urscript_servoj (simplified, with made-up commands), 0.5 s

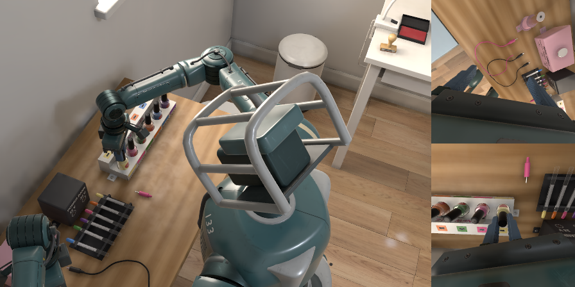R joints 85 44 -91 94 85 -87 -142, 490 -219 84, -1 -2 -100, -22 98 -2, 18. L joints 111 56 -93 116 -73 98 -74, 389 228 244, -1 -1 -100, 71 -70 0, 110. Torso joints 365. Base. Camera -20 518 1234, 19 -60 -78, -94 -35 5
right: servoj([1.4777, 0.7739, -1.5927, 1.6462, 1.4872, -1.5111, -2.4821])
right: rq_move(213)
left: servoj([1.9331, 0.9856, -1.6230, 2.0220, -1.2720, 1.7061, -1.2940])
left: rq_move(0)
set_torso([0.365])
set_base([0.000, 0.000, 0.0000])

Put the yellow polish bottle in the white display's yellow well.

right: servoj([1.4609, 0.7708, -1.5963, 1.6376, 1.4783, -1.4987, -2.4868])
right: rq_move(255)
